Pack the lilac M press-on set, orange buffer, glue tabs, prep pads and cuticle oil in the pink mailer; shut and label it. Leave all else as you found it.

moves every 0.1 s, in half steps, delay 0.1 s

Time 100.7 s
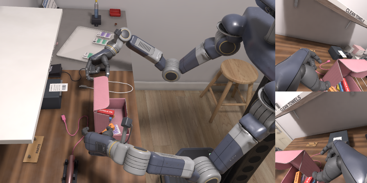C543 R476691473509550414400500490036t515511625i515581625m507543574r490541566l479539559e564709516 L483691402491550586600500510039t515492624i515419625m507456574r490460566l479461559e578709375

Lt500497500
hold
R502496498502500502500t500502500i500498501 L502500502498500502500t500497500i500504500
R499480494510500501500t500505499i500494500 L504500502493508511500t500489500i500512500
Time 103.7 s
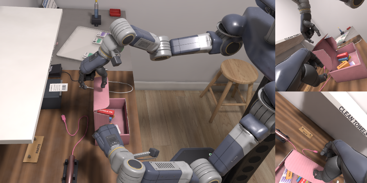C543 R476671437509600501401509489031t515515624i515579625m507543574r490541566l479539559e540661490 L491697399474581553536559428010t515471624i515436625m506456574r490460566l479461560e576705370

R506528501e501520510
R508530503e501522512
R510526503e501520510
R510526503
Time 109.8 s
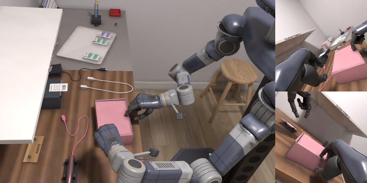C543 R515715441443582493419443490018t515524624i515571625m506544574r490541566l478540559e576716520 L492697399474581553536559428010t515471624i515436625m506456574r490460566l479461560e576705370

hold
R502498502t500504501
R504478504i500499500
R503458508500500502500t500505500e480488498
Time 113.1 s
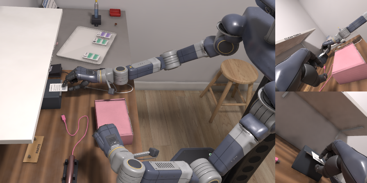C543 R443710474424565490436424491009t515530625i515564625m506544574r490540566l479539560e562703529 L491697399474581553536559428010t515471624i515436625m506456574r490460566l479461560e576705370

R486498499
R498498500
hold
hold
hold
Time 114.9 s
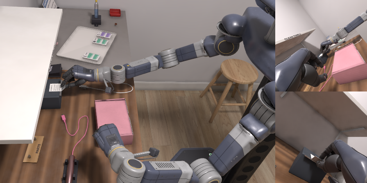C543 R441707473424564490436423491000t515541625i516555626m506544574r490540566l479539560e559700528 L492697399474581553536559428010t515471624i515436625m506456574r490460566l479461560e576705370

Rt501512495i502490495l501500497 Lt538477492i499464498m499491530r500502514l500501504
Rt501511496m500500497r500500497 Lt548459477i506436484m498449551r496477546l496493529
Rm500500497r500500497l501501497 Lt535446462i507438476m498404531r493425548l487459544
Rm500500497r500500497 Lt504445456i509460477m500405499r492396513l478424524
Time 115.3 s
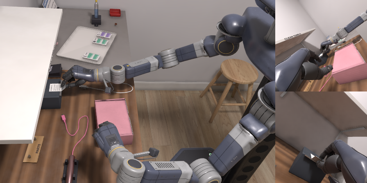C543 R440708474424564490436424491000t515542624i517554625m506544572r490540564l479539557e559700528 L491697399474581553536559428010t542459622i515414626m505454594r491462575l479462563e576705370

Rm500500497r500500497l500500498 Lt490464471i507484487l484426497
Rm500500497r500500497l500500498 Lt493485487i505493494r500472487l495460486
Rt501509497m500500497l500500498 Lt498500501i499507507m500500499r501498498l500490493
Rm500500497r499501498l500501498 Lt498515510i491538524m499542518r501522513l501506505
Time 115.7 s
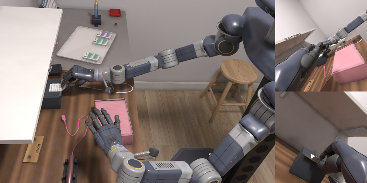C543 R440708474424564490436424491000t515543624i517554625m506544567r491540560l479539554e559700528 L491697399474581553536559428027t559399576i526361601m505352608r482360602l459383591e576705370

Rt501508497i502491497 Lt487528513i491571527m500588503r504571509l507540513
Rm500501497r500501498l500501499 Lt475540507i495578514m502594468r506593475l516572493
Rl500501499 Lt469542495i499551502m502559450r506570451l516567466
Rr500501499 Lt477530494i501527496r503528454l519533457
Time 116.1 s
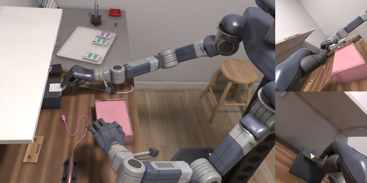C543 R440708474424564490436424491000t516543624i517554625m506544564r490541558l479540552e559700528 L491697399474581553536559428000t546424589i516425629m504438611r487433613l459429603e576705370

Rl500501499 Lt487516496
Rr499502499 Lt494505497i501506498r500500494l500500492
R504496502 Lt498502498i500502500m500500499l500500497
R510488501 Lt498502499i500502500l500500499
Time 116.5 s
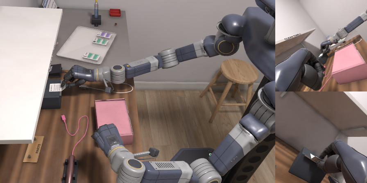C543 R440707474424564490436424491000t516543624i518554625m506545563r490542556l478542551e559700528 L491697399474581553536559428000t523454583i517451625m506456575r490460567l478461561e576705370

R518476502i501490496 Lt498501498i500501500
R531464505t500507497i501491496
R539460506t501508497i501490496 L502498504
R552464495500498502500e515498529 L502500516
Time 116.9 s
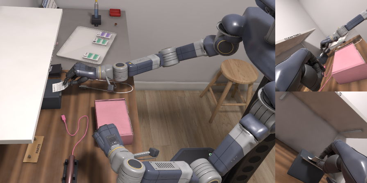C543 R444703474424564490436423491000t516543623i518553625m506545563r490543556l478542551e560699531 L491697399474581553536559428000t521455581i517452625m506456575r490460567l478461560e576705370

R564470479498498504500e520508520 L499502530500498500500
R576484460498496504500 L498504542500496500500
R584496441499496506500 L499504550500496500500
R588500434499496508500 L499506552500496500500
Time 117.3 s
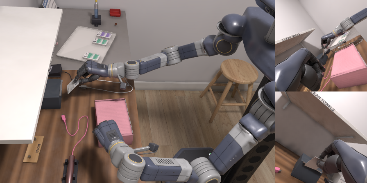C543 R457697469423562488438422491000t516543623i518553625m506545563r490543556l478542551e565702536 L491697405473581552537559428000t521455580i517452625m506456575r490460567l478461560e577707373

R589500432499496506500e527538473 L497504553500496500500
R587500432501498506500e521530472 L498506555500496500500e505510514
R587502432501498506500e519528468 L497504553500496502500
R588502434498498504500e519526466 L499504546500496500500
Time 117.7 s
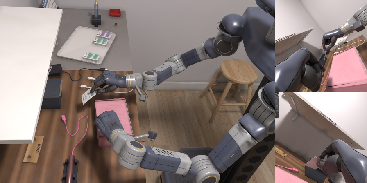C543 R476697454420558486443419490000t516543623i518553625m506545563r490543556l478542551e572711530 L490699417472581551539559429000t521455580i517452625m506456575r490460567l478461560e578710377

R584504437498498502500 L500504542500496500500
R569506448t502509497 L500502534
R550506463500500502500 L501502524500498500500
R526502479 L501500514500498500500
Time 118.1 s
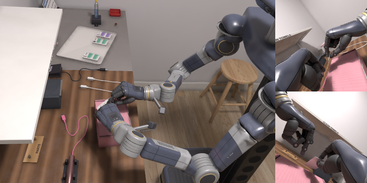C543 R494698441419556484444417490000t516543623i518553625m506545563r490543556l478542551e576716522 L490700426470581551541559430000t521455580i517452625m506456575r490460567l478461560e579712380

hold
hold
R500498502500498500500
hold
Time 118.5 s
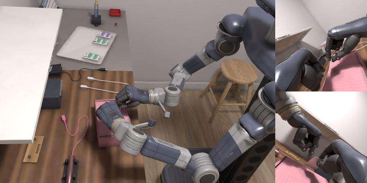C543 R497698438418556485445417490000t516543623i518553625m506545563r490543556l478542551e576717520 L490700427470581550542559431000t521455580i517452625m506456575r490460567l478461560e579712381

hold
R504512500 L502514516
R504524502 L503528532
R506526503500502502500 L506534538
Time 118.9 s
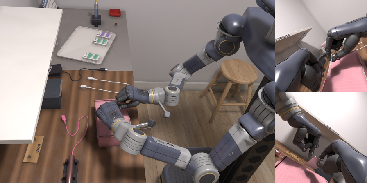C543 R497699438419556484445417489000t516543623i518553625m506545563r490543556l478542551e577717521 L490701428470581551542559431000t521455580i517452625m506456575r490460567l478461560e580713381

R510524503498502504500e517508504 L505532532
R512524503498500504500 L504528520
R512522503498500504500 L503524508
R508512501 L502520502
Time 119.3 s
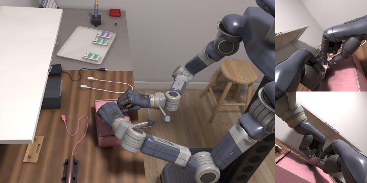C543 R498705438417554484447416490000t516543623i518553625m506545563r490543556l478542551e581719521 L490708435470581550542559431000t521455580i517452625m506456575r490460567l478461560e583715384

L502516500
L502510500
hold
hold
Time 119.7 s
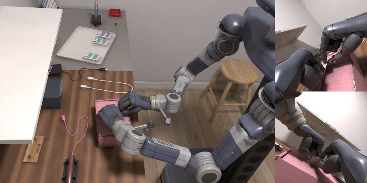C543 R499707438417553484448415491000t516543624i518553625m506545563r490543556l478542551e583720521 L490711435470581551541559431000t521455580i517452625m506456575r490460567l478461560e584716385

Rt502507498i500493498 L502506502
R502496500t501502499i500497499 L502510502
Rt500499500i500501500
Rt500498500i500502500 L500512502
